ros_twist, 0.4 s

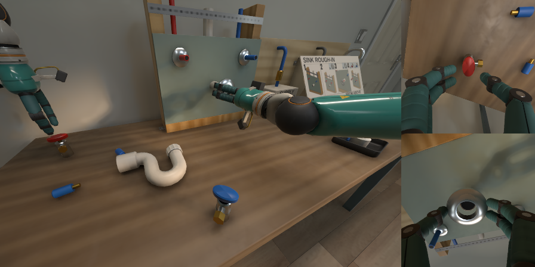R 615 -217 166, 99 17 1, -17 96 21, 64, tips 0 -43 145, 12 38 146, -12 38 146. L 609 297 105, 0 2 -100, -86 -51 -1, 39, tips 0 29 145, 12 -28 146, -12 -28 147. Base. Head -14 30. Camera 196 -22 265, 84 -21 -50, -24 -97 0

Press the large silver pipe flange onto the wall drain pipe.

right_twist: {linear: {x: 0.010, y: 0.006, z: -0.003}, angular: {x: -0.01, y: -0.02, z: 0.00}}
right_gripper: {position: 0.049}
right_thumb: {thumb_x: 0.000, thumb_y: 0.010, thumb_z: -0.003}
right_index: {index_x: 0.000, index_y: -0.008, index_z: -0.002}
right_middle: {middle_x: 0.000, middle_y: -0.008, middle_z: -0.002}
left_twist: {linear: {x: 0.000, y: 0.000, z: 0.000}, angular: {x: 0.00, y: 0.00, z: 0.00}}
left_gripper: {position: 0.039}
left_thumb: {thumb_x: 0.000, thumb_y: 0.000, thumb_z: 0.000}
left_index: {index_x: 0.000, index_y: 0.000, index_z: 0.000}
left_middle: {middle_x: 0.000, middle_y: 0.000, middle_z: 0.000}
cmd_vel: {linear: {x: 0.000, y: 0.000}, angular: {z: 0.000}}
head: {pan: 0.00, tilt: 0.00}
